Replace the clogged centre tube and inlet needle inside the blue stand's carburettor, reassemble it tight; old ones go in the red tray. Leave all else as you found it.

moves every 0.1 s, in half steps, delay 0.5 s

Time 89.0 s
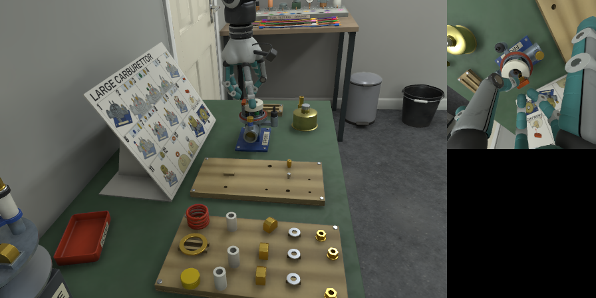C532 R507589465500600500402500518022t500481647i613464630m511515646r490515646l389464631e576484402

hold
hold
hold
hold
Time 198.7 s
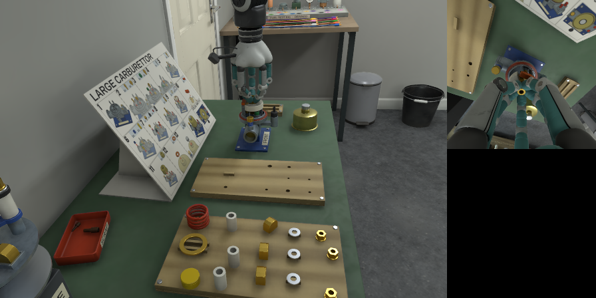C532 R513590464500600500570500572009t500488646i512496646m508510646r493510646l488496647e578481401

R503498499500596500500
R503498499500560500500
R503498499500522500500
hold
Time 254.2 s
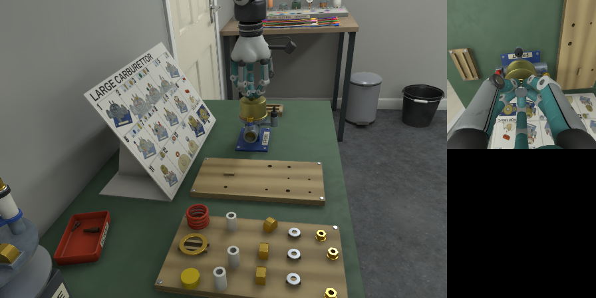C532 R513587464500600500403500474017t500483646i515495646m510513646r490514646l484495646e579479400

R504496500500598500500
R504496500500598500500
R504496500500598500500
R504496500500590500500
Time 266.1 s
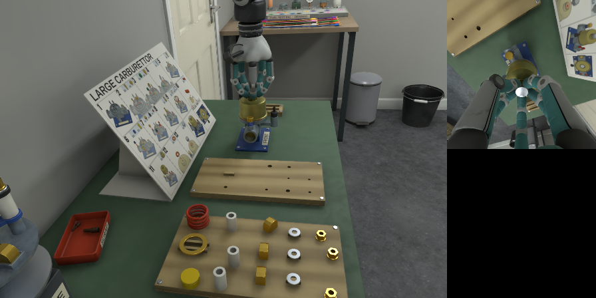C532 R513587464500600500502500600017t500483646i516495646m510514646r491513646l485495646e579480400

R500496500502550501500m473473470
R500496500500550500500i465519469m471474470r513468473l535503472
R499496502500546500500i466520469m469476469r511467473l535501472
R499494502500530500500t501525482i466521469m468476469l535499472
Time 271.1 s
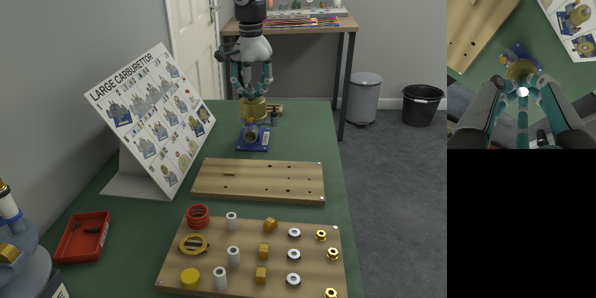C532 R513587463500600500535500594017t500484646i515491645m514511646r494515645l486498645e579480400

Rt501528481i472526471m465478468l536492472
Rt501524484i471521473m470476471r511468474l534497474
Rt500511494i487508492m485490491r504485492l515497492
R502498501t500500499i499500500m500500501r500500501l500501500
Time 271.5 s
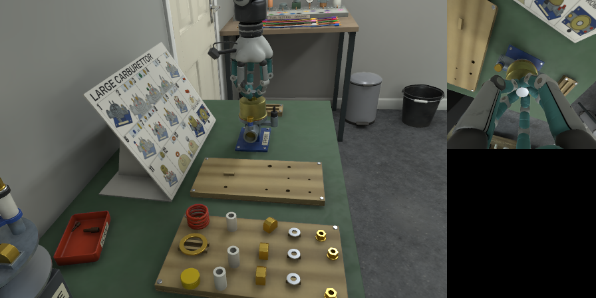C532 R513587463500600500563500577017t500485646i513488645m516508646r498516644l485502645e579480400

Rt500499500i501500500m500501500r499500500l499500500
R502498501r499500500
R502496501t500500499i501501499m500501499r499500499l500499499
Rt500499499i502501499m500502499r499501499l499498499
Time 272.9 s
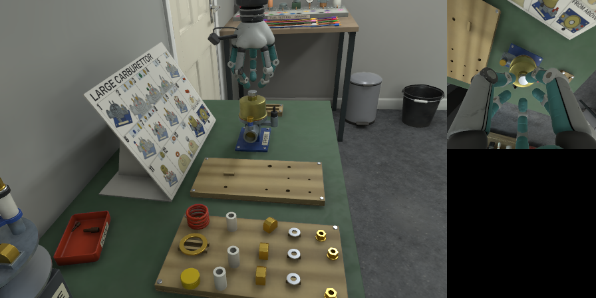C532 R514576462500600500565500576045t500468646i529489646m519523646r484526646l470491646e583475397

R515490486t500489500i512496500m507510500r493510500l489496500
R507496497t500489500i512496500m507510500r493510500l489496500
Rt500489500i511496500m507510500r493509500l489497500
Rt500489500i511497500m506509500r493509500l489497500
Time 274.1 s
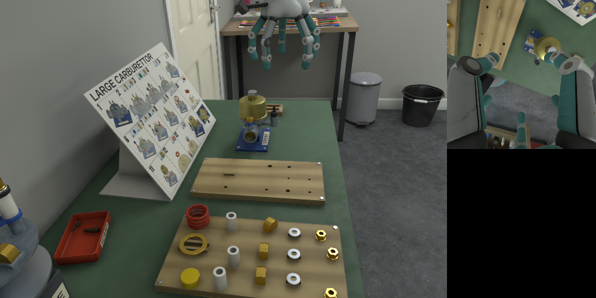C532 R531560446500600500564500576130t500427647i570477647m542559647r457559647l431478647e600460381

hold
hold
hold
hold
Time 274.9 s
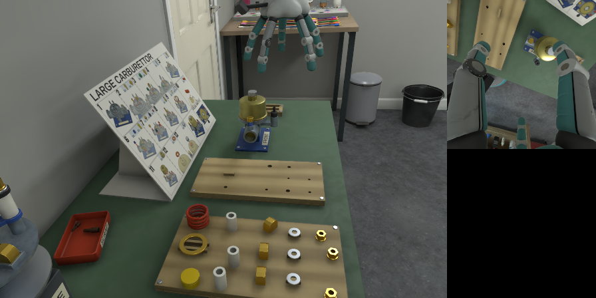C532 R531560446500600500564500576158t500410647i586472647m553573647r447573647l415472647e600460381

hold
hold
hold
hold
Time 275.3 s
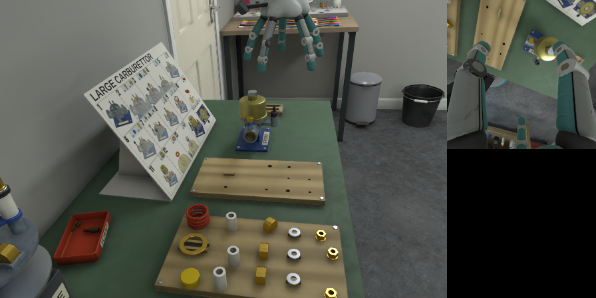C532 R531560446500600500564500576158t500410647i586472647m553573647r447573647l415472647e600460381

hold
hold
hold
hold
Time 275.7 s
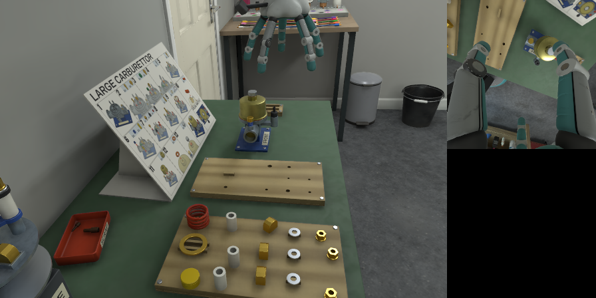C532 R531560446500600500564500576158t500410647i586472647m553573647r447573647l415472647e600460381

done
